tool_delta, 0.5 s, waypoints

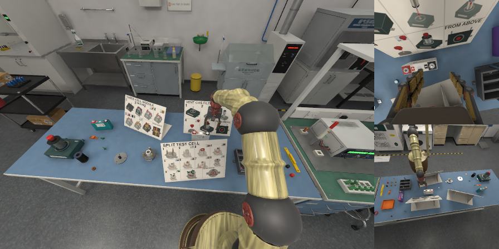R 183 718 610, 0 100 0, 97 0 -24, 74. Base. Camera 918, 0 75 66, 100 0 0

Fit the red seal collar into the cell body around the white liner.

R526549496499500500500
